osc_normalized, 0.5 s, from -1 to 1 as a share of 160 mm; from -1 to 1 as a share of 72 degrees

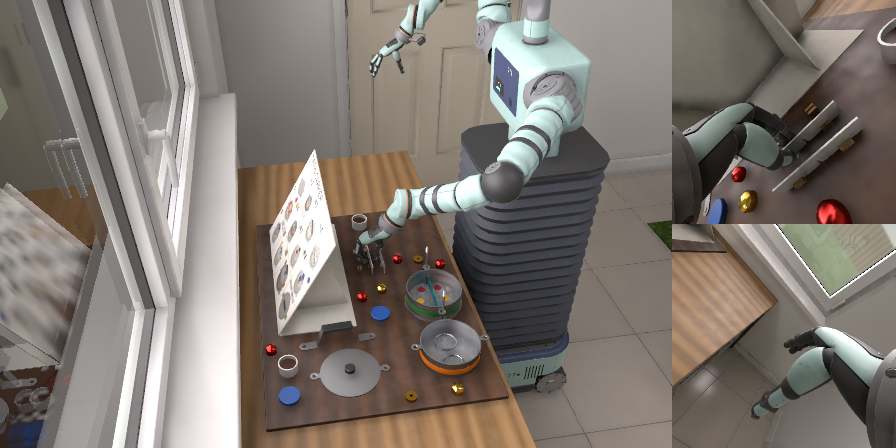R 333 -417 1059, 0 0 -100, 100 0 0, 81, tips 13 -10 103, 18 89 104, 3 90 105. L 521 267 835, 0 0 -100, -100 0 0, 13, tips 12 -27 104, 20 -52 106, 5 -52 105. Base. Camera 742 1561 1954, -8 -79 -61, -99 14 -4

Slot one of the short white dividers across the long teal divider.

[0.000, 0.000, 0.000, 0.000, 0.000, 0.000, -1.00, 0.000, 0.000, 0.000, 0.000, 0.000, 0.000, 0.000, 0.000, 0.000, 0.000, 0.000, 0.000, 0.000, 0.000, 0.000, 1.00, 0.000, -0.038, 0.000, -0.005, 0.061, 0.001, 0.000, 0.046, 0.001, 0.000, 0.000, 0.000]
